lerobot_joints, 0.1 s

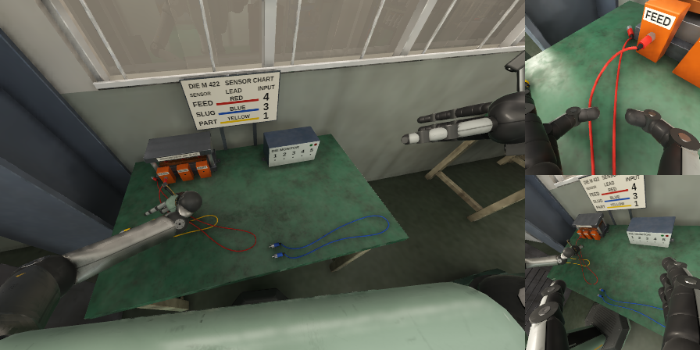R joints 58 129 -41 132 -30 46 -153, 389 -358 496, 54 58 -62, 52 -80 -30, 126, tips 0 -75 145, 23 74 147, 0 74 147, -23 74 147. L joints 34 43 -75 96 39 -92 160, 567 355 37, 44 62 -65, 74 -66 -12, 30, tips 0 25 129, 23 -102 129, 0 -23 131, -23 -102 129. Torso joints 768. Base. Camera 129 -8 719, 63 -6 -77, -9 -100 0
{"right_j1.pos": 58.4, "right_j2.pos": 128.8, "right_j3.pos": -41.4, "right_j4.pos": 131.6, "right_j5.pos": -29.5, "right_j6.pos": 45.6, "right_j7.pos": -152.7, "right_grip.pos": 100, "right_thumb_x.pos": 0.0, "right_thumb_y.pos": -75.3, "right_thumb_z.pos": 145.1, "right_index_x.pos": 23.0, "right_index_y.pos": 73.6, "right_index_z.pos": 146.7, "right_middle_x.pos": 0.0, "right_middle_y.pos": 73.6, "right_middle_z.pos": 146.7, "right_ring_x.pos": -23.0, "right_ring_y.pos": 73.6, "right_ring_z.pos": 146.7, "left_j1.pos": 34.2, "left_j2.pos": 42.8, "left_j3.pos": -75.3, "left_j4.pos": 96.2, "left_j5.pos": 39.1, "left_j6.pos": -91.9, "left_j7.pos": 159.6, "left_grip.pos": 24, "left_thumb_x.pos": 0.0, "left_thumb_y.pos": 24.8, "left_thumb_z.pos": 128.7, "left_index_x.pos": 23.0, "left_index_y.pos": -102.5, "left_index_z.pos": 129.3, "left_middle_x.pos": 0.0, "left_middle_y.pos": -23.3, "left_middle_z.pos": 130.5, "left_ring_x.pos": -23.0, "left_ring_y.pos": -102.2, "left_ring_z.pos": 129.1, "t1.pos": 767.5, "forward.pos": 0.0, "left.pos": 0.0, "turn_left.pos": 0.0}

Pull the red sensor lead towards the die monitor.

{"right_j1.pos": 58.4, "right_j2.pos": 128.8, "right_j3.pos": -41.3, "right_j4.pos": 131.5, "right_j5.pos": -29.5, "right_j6.pos": 45.7, "right_j7.pos": -152.7, "right_grip.pos": 100, "right_thumb_x.pos": 0.0, "right_thumb_y.pos": -75.3, "right_thumb_z.pos": 145.1, "right_index_x.pos": 23.0, "right_index_y.pos": 73.6, "right_index_z.pos": 146.8, "right_middle_x.pos": 0.0, "right_middle_y.pos": 73.6, "right_middle_z.pos": 146.8, "right_ring_x.pos": -23.0, "right_ring_y.pos": 73.6, "right_ring_z.pos": 146.8, "left_j1.pos": 32.1, "left_j2.pos": 40.9, "left_j3.pos": -73.2, "left_j4.pos": 92.4, "left_j5.pos": 45.0, "left_j6.pos": -88.7, "left_j7.pos": 152.7, "left_grip.pos": 22, "left_thumb_x.pos": 0.0, "left_thumb_y.pos": 24.0, "left_thumb_z.pos": 128.7, "left_index_x.pos": 23.0, "left_index_y.pos": -102.7, "left_index_z.pos": 128.5, "left_middle_x.pos": 0.0, "left_middle_y.pos": -21.4, "left_middle_z.pos": 130.3, "left_ring_x.pos": -23.0, "left_ring_y.pos": -103.3, "left_ring_z.pos": 129.1, "t1.pos": 767.2, "forward.pos": 0.0, "left.pos": 0.0, "turn_left.pos": 0.0}
